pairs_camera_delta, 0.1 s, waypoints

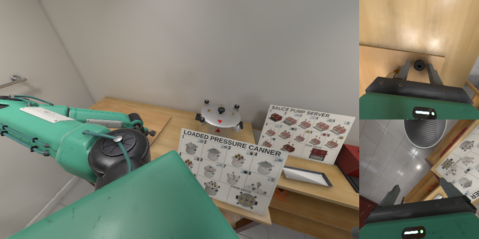R 371 246 185, 0 75 66, -54 -55 63, 110. L -229 168 751, 0 75 66, -41 60 -68, 48. Base. Head 57 41. Camera 1453, 0 -75 -66

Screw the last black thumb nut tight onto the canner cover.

R: position x=+1 y=+0 z=+0 rotation rx=+0.1 ry=+0.0 rz=+0.0 | L: position x=+0 y=-1 z=+0 grip=-41 | base forward=+0 left=-1 turn_left=+0.0 | head pan=-0.9 tilt=+0.0
